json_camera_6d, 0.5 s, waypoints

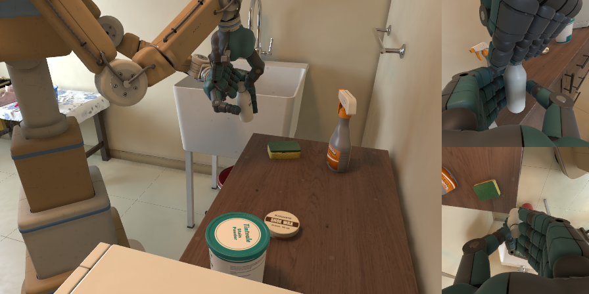R 58 -195 992, 19 66 72, -96 -2 27, 15, tips 0 -23 179, 43 17 183, 14 17 183, -14 17 183, -43 17 183. L 71 -139 1059, 56 58 -59, -81 53 -26, 37, tips 0 33 179, 43 -30 183, 14 -30 183, -14 -30 183, -43 -30 183. Camera 523, -1 -88 -47
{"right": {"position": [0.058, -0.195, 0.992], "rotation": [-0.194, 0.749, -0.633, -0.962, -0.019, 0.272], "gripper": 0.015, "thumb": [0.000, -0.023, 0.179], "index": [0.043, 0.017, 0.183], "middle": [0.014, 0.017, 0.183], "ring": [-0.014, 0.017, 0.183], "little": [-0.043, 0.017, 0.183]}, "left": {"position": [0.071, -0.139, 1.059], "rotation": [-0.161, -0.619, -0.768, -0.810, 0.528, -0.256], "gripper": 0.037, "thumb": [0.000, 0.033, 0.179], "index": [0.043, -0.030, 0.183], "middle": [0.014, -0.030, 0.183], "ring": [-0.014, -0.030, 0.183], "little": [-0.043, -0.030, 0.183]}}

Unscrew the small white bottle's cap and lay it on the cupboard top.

{"right": {"position": [0.056, -0.198, 0.988], "rotation": [0.404, 0.622, -0.671, -0.894, 0.425, -0.145], "gripper": 0.000, "thumb": [0.000, 0.003, 0.167], "index": [0.043, 0.004, 0.178], "middle": [0.014, 0.004, 0.177], "ring": [-0.014, 0.004, 0.177], "little": [-0.043, 0.005, 0.178]}, "left": {"position": [0.072, -0.140, 1.058], "rotation": [-0.155, -0.623, -0.767, -0.811, 0.523, -0.261], "gripper": 0.023, "thumb": [0.000, 0.005, 0.169], "index": [0.043, -0.017, 0.179], "middle": [0.014, -0.016, 0.179], "ring": [-0.014, -0.016, 0.179], "little": [-0.043, -0.016, 0.179]}}
